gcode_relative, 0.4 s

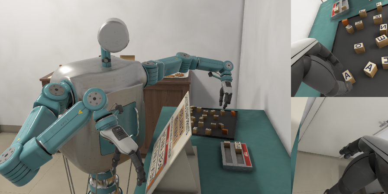R 468 -238 176, 0 0 -100, 100 0 0, 96, tips 15 -12 123, 21 106 124, 4 106 125. L 231 681 61, -12 -17 -98, -83 56 0, 18, tips 15 -24 124, 15 -70 125, 6 -44 74. Base. Camera 1032 -710 650, -68 66 -32, 71 71 -3

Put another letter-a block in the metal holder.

T2 G91 G1 X2.6 Y-2.4 Z-4.8 A0.0 B0.0 C0.0 S17.4
